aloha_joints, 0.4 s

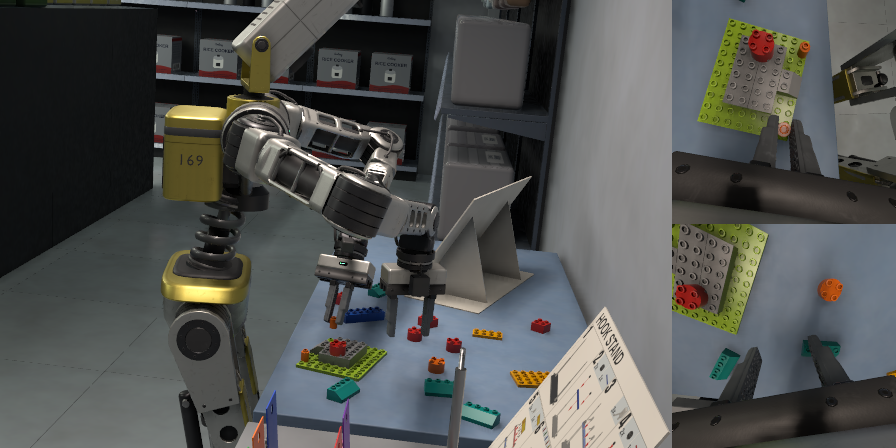R joints 78 59 -99 122 -106 77 -36, 350 -222 102, 0 0 -100, 98 19 0, 55. L joints 78 18 -117 118 -112 40 -8, 225 -59 60, -20 -46 -87, -91 40 -1, 14. Torso joints 465. Base. Camera 90 -1806 675, 7 97 -23, 100 -5 7
[1.361, 0.307, -2.044, 2.060, -1.953, 0.697, -0.147, 0.13, 1.365, 1.033, -1.734, 2.130, -1.846, 1.341, -0.629, 0.50, 0.465, 0.000, 0.000, 0.000]

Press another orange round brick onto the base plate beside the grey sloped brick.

[1.301, 0.281, -2.071, 2.014, -2.005, 0.679, -0.160, 0.00, 1.365, 1.033, -1.734, 2.131, -1.845, 1.341, -0.629, 0.50, 0.465, 0.000, 0.000, 0.000]
